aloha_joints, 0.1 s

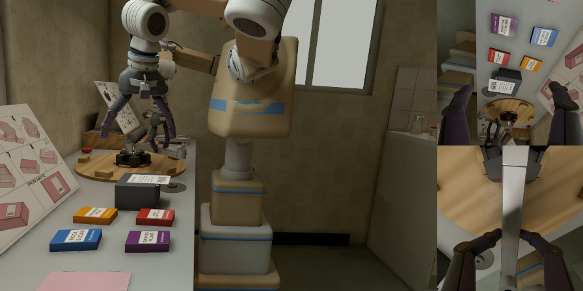R joints 105 2 -112 111 -66 6 -37, 302 -87 880, 0 -2 -100, -58 -81 2, 23, tips 0 -19 144, 0 20 145. L joints 157 80 -136 124 -84 28 -30, 289 393 1018, 9 -30 -95, 96 28 0, 126, tips 0 75 146, 0 -74 147. Torso joints 495. Base. Camera 168 1048 1125, -8 -98 -19, -100 7 6
[2.733, 1.392, -2.373, 2.158, -1.469, 0.487, -0.516, 1.00, 0.000, 0.075, 0.146, 0.000, -0.074, 0.147, 1.840, 0.039, -1.963, 1.943, -1.152, 0.099, -0.645, 0.18, 0.000, -0.019, 0.144, 0.000, 0.020, 0.145, 0.495, 0.000, 0.000, 0.000]

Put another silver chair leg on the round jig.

[2.733, 1.393, -2.374, 2.156, -1.470, 0.486, -0.518, 1.00, 0.000, 0.075, 0.146, 0.000, -0.074, 0.147, 1.839, 0.037, -1.963, 1.943, -1.153, 0.096, -0.642, 0.07, 0.000, 0.011, 0.128, 0.000, -0.024, 0.118, 0.495, 0.000, 0.000, 0.000]
